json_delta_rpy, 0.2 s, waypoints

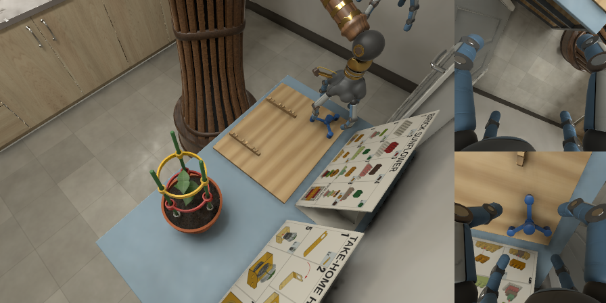R 600 358 103, 0 0 -100, -12 99 1, 132, tips 0 -76 179, 75 0 179, 0 75 179, -75 0 179. L 331 602 294, 0 -1 -100, 37 -93 1, 195, tips 0 110 179, 110 0 179, 0 -110 179, -110 0 179. Base. Camera 1127 -158 859, -50 10 -86, 21 98 0

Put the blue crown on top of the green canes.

{"right": {"position": {"x": 0.8, "y": -0.6, "z": -5.2}, "grip": 0.61, "thumb": {"thumb_x": 0.0, "thumb_y": 9.0, "thumb_z": 0.0}, "index": {"index_x": -9.0, "index_y": 0.0, "index_z": 0.0}, "middle": {"middle_x": 0.0, "middle_y": -8.0, "middle_z": 0.0}, "ring": {"ring_x": 9.0, "ring_y": 0.0, "ring_z": 0.0}}, "base": {"forward": -0.1, "left": 0.1, "turn_left": 0.0}}
